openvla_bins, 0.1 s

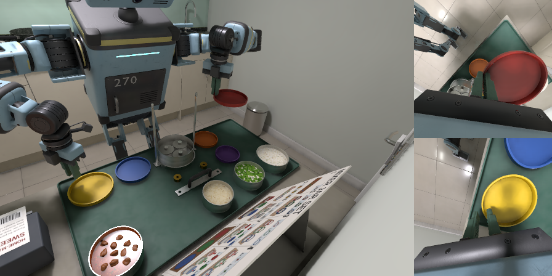R -427 112 660, -8 80 60, 93 27 -24, 18. L 34 -193 861, -9 80 60, 93 28 -23, 4. Base. Camera 572, 9 -80 -59

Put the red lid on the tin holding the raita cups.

128 128 128 128 128 128 43 124 117 114 128 133 132 1 128 128 128
